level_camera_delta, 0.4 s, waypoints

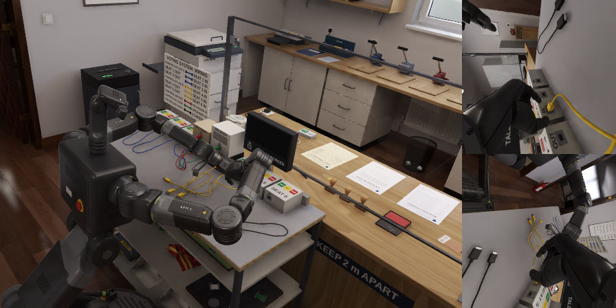R 104 903 1356, 18 90 41, -91 0 41, 17, tips 15 24 125, 16 70 126, 6 44 74, -10 40 66, -21 39 60. L 122 997 1546, 55 68 48, -67 2 74, 20, tips 16 -22 124, 15 -70 125, 7 -44 68, -10 -41 61, -22 -40 55. Base. Camera 1941, 4 49 87, 100 -9 0

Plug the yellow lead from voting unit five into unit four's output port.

R409525571513450498501t500500500i500500500m500500500r500500500l500500500 L373459574490500512501t499500500i500500500m500501506r500500504l501501504 B500500500
